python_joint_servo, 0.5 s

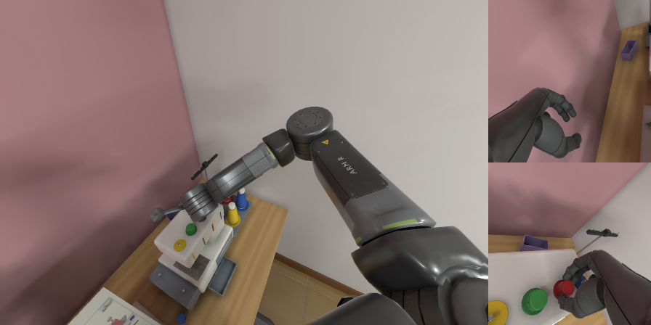R joints 97 14 -115 110 -130 73 -71, 430 11 268, 0 0 -100, 100 1 0, 23, tips 15 27 125, 24 66 125, 6 65 126, -10 40 66, -21 39 60. L joints 85 124 -83 126 92 -53 3, 251 500 382, 0 0 -100, -100 0 0, 28, tips 16 -25 124, 24 -68 125, 7 -68 125, -10 -40 66, -21 -39 59. Torso joints 398. Base. Camera 70 -26 780, 72 -26 -64, -33 -94 0
right.servo_j([1.690, 0.238, -2.012, 1.919, -2.277, 1.278, -1.240])
right.gripper.move(0.023)
right.move_thumb(0.015, 0.027, 0.125)
right.move_index(0.024, 0.066, 0.125)
right.move_middle(0.006, 0.065, 0.126)
right.move_ring(-0.010, 0.040, 0.066)
right.move_little(-0.021, 0.039, 0.060)
left.servo_j([1.477, 2.168, -1.457, 2.205, 1.602, -0.920, 0.054])
left.gripper.move(0.028)
left.move_thumb(0.016, -0.025, 0.124)
left.move_index(0.024, -0.068, 0.125)
left.move_middle(0.007, -0.068, 0.125)
left.move_ring(-0.010, -0.040, 0.066)
left.move_little(-0.021, -0.039, 0.059)
torso.move(0.398)
base.move(0.000, 0.000, 0.000)

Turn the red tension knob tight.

right.servo_j([1.607, 0.060, -1.910, 1.696, -2.040, 1.680, -0.780])
right.gripper.move(0.004)
right.move_thumb(0.018, 0.061, 0.112)
right.move_index(0.022, 0.051, 0.121)
right.move_middle(0.006, 0.049, 0.119)
right.move_ring(-0.010, 0.040, 0.060)
right.move_little(-0.020, 0.039, 0.055)
left.servo_j([1.477, 2.168, -1.457, 2.205, 1.601, -0.920, 0.056])
left.move_index(0.024, -0.067, 0.125)
left.move_ring(-0.010, -0.041, 0.066)
